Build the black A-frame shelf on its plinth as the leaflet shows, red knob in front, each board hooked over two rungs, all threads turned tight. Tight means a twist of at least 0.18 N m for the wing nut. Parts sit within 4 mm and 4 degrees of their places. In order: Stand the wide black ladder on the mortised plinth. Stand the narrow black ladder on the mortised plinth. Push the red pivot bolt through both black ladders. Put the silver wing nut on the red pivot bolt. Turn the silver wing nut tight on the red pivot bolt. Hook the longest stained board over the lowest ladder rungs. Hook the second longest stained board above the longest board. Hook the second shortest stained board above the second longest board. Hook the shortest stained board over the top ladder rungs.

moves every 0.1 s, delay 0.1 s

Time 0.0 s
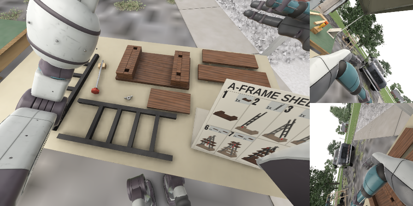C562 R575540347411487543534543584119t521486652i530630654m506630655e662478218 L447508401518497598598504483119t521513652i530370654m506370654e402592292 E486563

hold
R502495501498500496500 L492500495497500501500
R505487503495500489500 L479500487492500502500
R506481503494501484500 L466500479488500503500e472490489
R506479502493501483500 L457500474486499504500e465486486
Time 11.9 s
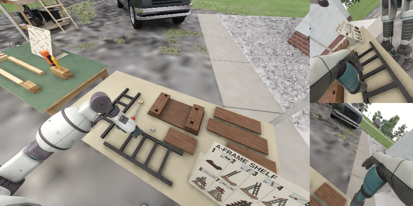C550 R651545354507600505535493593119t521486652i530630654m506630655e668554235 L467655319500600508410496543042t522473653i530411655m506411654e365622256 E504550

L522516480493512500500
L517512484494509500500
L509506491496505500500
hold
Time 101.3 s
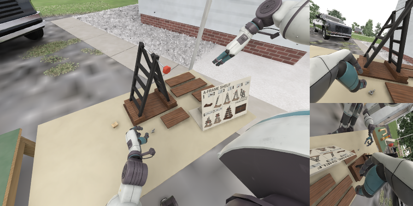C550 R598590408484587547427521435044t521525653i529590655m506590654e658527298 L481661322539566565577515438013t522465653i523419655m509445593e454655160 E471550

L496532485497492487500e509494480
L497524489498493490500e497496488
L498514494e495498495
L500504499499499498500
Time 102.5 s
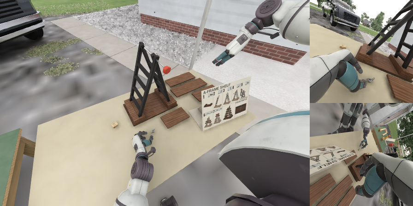C550 R598590408484587547427521435044t521525653i529590655m506590654e658527298 L489680330545562565582500443013t522465653i523419655m509445593e455657169 E471550

L510512514
L507509510
L503505505
L501502502
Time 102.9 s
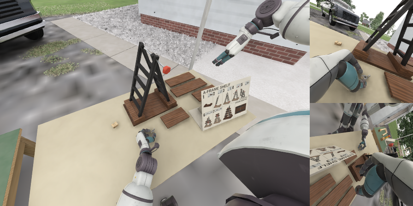C550 R598590408484587547427521435044t521525653i529590655m506590654e658527298 L492684335545562564582500443013t522465653i523419655m509445593e459658174 E471550

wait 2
Lt500499500i500501500
Lt499496500i500504500
hold
Lt500496500i501504500
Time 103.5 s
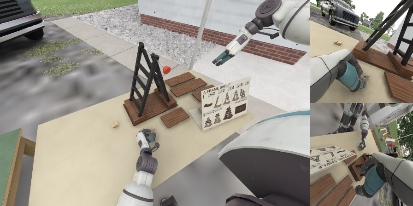C550 R598590408484587547427521435044t521525653i529590655m506590654e658527298 L492684335545562564582500443009t521463653i523421655m509445593e459658174 E471550

Lt500497500i500504500
Lt500497500i500504500
Lt500497500i500504500
Lt500497500i500504500
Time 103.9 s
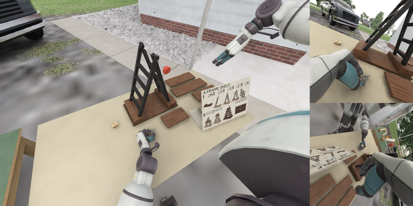C550 R598590408484587547427521435044t521525653i529590655m506590654e658527298 L492684335545562564582500443003t521459653i524426655m509445593e459658174 E471550

Lt500496500i500504500
Li501504500
Lt500496500i501505500
Lt500496500i501505500
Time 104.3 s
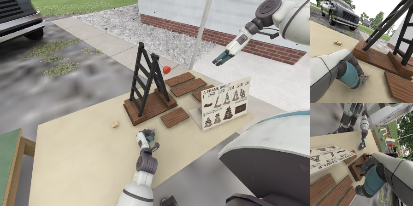C550 R598590408484587547427521435044t521525653i529590655m506590654e658527298 L492684335545562564582500443000t521455653i525430655m509445593e459658174 E471550

Lt500501500i500501500
Lt500497499i500504498m500500499
Lt501492497i501508497m500501496
Lt501488496i502510496
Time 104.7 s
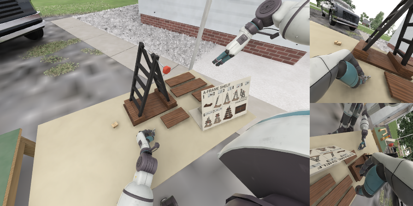C550 R598590408484587547427521435044t521525653i529590655m506590654e658527298 L492684335545562564582500443000t521454653i525433655m509445592e459658174 E471550

Lm500500496
Li501510497m500500496
Lm500500496
Lm500500496
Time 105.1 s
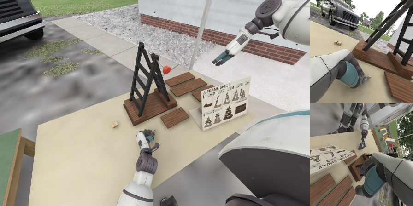C550 R598590408484587547427521435044t521525653i529590655m506590654e658527298 L492684335545562564582500443000t521452652i525433655m509446587e459658174 E471550

Lt502490497i502510496m500500496
L500499500
L500493500m500500496
L500485500
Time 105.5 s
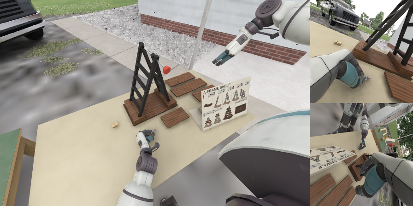C550 R598590408484587547427521435044t521525653i529590655m506590654e658527298 L492684335545562564582500443000t521453652i525433655m509446582e459658174 E471550

L500477500e494501503
L500473500m500498499
L500473500
L500478500500501500500
